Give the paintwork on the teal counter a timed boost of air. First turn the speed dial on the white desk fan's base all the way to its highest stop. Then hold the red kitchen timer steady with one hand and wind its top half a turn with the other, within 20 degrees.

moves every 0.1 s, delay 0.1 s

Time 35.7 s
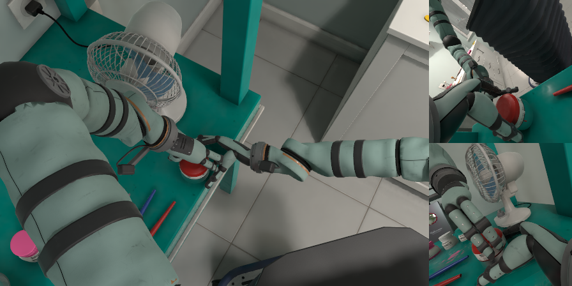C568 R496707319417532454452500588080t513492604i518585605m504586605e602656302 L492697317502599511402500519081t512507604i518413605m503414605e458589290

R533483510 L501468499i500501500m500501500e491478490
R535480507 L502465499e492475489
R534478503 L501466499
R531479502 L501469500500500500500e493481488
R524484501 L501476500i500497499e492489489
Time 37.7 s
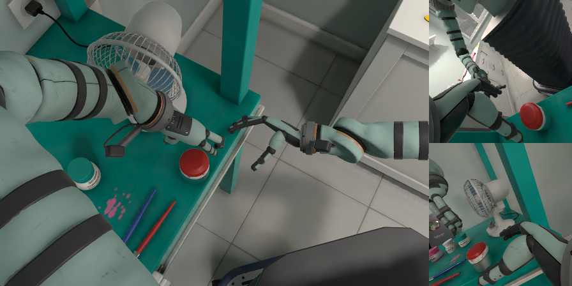C568 R518695324417532454452500587080t513493604i518585605m504586605e630651307 L492676317502599512402500519079t512507604i517417606m504415605e451573281

hold
hold
hold
hold
hold
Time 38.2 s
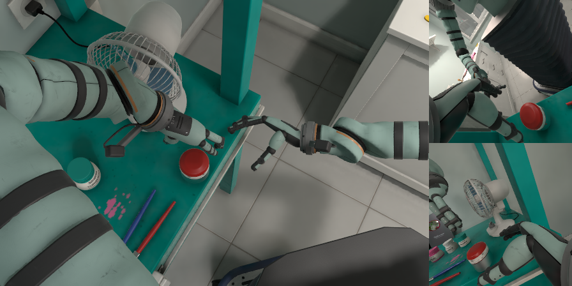C568 R518695324417532454452500587080t513493604i518585605m504586605e630651307 L492676317502599512402500519079t512507604i517417606m504415605e451573281

done
